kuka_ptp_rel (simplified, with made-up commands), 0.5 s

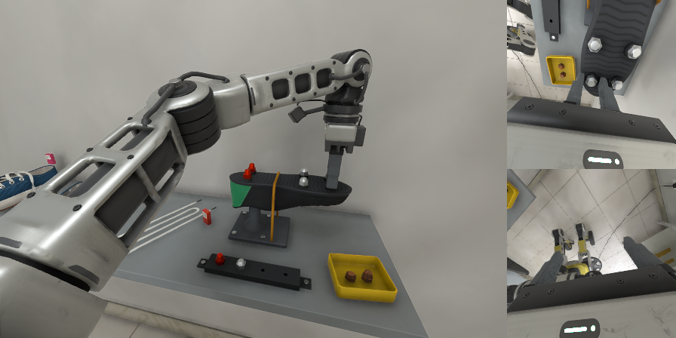R joints -1 142 37 91 -32 110 -149, 302 -268 343, 0 0 -100, 0 -100 0, 110. L joints 116 21 -101 57 -69 102 -36, 548 167 173, 0 0 -100, 95 32 0, 27. Torso joints 242. Base. Head 36 21. Camera 115 55 355, 75 55 -36, 59 -81 0

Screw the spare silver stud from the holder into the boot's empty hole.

R: PTP_REL {A1 -0.04, A2 0.02, A3 0.00, A4 -0.05, A5 0.00, A6 0.00, A7 -0.03}
L: PTP_REL {A1 2.37, A2 -0.71, A3 -5.27, A4 -0.16, A5 4.12, A6 -2.15, A7 58.88}
